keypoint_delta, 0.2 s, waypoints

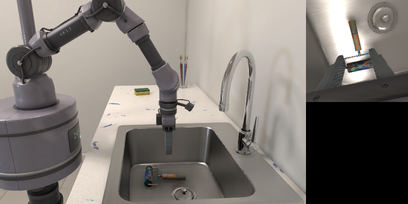R 56 446 836, 1 100 0, -1 0 -100, 50. Camera 1331, 0 30 95, 100 1 0

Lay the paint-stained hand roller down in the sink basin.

R501452501498500500498500500
